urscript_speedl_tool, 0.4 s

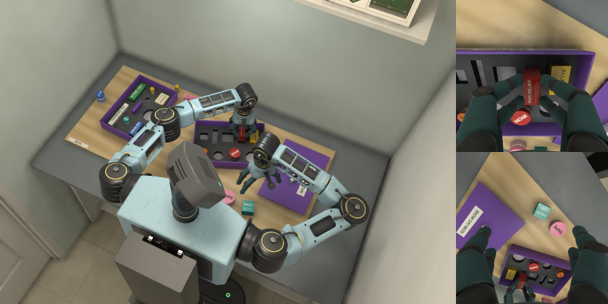R 151 1356 699, 0 100 0, -95 0 -33, 112, tips 19 -66 131, 19 66 131, -19 66 131, -19 -66 131. L 105 1472 979, 0 100 0, 100 0 -4, 21, tips 18 18 131, 19 -19 131, -19 -18 130, -19 19 130. Base. Camera 1555, 3 86 51, 100 -3 0

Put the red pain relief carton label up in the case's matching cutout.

speedl(in_tool([0.000, 0.000, 0.000, 0.00, 0.00, 0.00]), a=5) # right
rq_move(0) # right
set_thumb([0.000, 0.000, 0.000]) # right
set_index([0.000, 0.000, 0.000]) # right
set_middle([0.000, 0.000, 0.000]) # right
set_ring([0.000, 0.000, 0.000]) # right
speedl(in_tool([0.001, 0.000, 0.042, 0.01, -0.01, 0.00]), a=5) # left
rq_move(241) # left
set_thumb([0.000, 0.000, 0.000]) # left
set_index([0.000, 0.000, 0.000]) # left
set_middle([0.000, 0.000, 0.000]) # left
set_ring([0.000, 0.000, 0.000]) # left
set_base([0.000, 0.000, 0.000])
